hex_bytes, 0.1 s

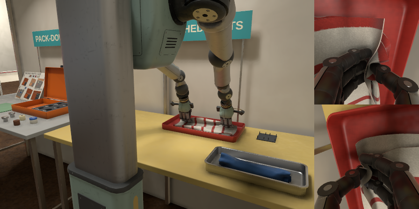R 414 451 1275, 24 89 38, -48 45 -75, 0, tips 0 -9 144, 23 -2 143, 0 9 147, -23 -1 145. L 187 445 1375, 21 91 35, 49 -41 77, 2, tips 0 13 145, 23 -1 145, 0 -6 147, -23 -2 146. Base. Camera 1281, -1 24 97, 100 2 0

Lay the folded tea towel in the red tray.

7ED7F87F58158067F0FFF800800800800800800800800800800800800800800800800800800FFF800800800800800800800800800800800800800800800
